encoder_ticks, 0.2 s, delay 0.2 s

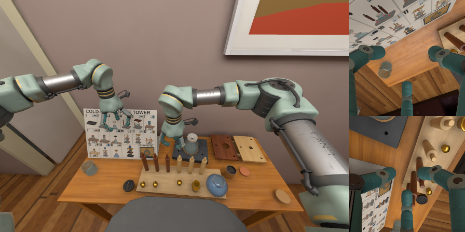R joints 101 11 -97 102 -117 100 75, 452 23 220, 8 0 -100, -96 27 -8, 36, tips 0 -26 146, 23 13 146, -23 13 146. L joints 107 48 -100 95 -115 112 -80, 518 291 269, 0 0 -100, 1 -100 0, 69, tips 0 42 146, 37 -22 146, -37 -21 147. Torso joints 358. Base. Camera 113 6 645, 78 3 -62, 4 -100 0
3192,2169,946,3210,720,3189,2907,36,0,-26,146,23,13,146,-23,13,146,3261,2593,913,3124,735,3318,1138,69,0,42,146,37,-22,146,-37,-21,147,358,0,0,2048

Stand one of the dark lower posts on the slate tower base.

3195,2122,936,3254,713,3167,2836,37,0,-27,146,23,14,146,-23,13,146,3261,2593,913,3123,735,3318,1138,69,0,43,146,37,-21,146,-37,-21,147,358,0,0,2048
